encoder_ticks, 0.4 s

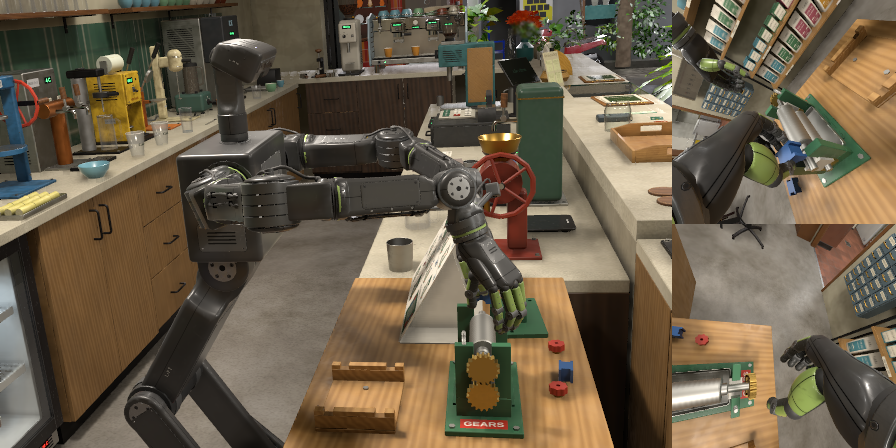R joints 110 55 -111 77 -94 72 -123, 574 -398 248, -17 20 -96, 81 -52 -26, 59, tips 15 10 124, 21 84 125, 4 84 125, -12 84 122, -28 86 109. L joints 92 0 -99 60 109 -45 -44, 553 -154 195, 25 -2 -97, 5 100 -1, 22, tips 15 -30 124, 20 -66 125, 4 -67 125, -13 -62 121, -28 -64 109. Torso joints 451. Base. Camera 556 -1584 767, -19 94 -28, 98 17 -7
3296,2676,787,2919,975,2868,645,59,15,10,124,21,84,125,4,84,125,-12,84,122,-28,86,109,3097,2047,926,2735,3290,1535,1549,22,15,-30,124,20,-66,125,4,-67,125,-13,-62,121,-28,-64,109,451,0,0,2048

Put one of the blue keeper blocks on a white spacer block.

3296,2676,787,2919,975,2868,645,59,15,10,124,21,84,125,4,84,125,-12,84,121,-28,86,109,3079,2061,925,2752,3277,1563,1546,7,17,-58,113,20,-48,119,4,-58,121,-12,-60,120,-28,-65,109,451,0,0,2048
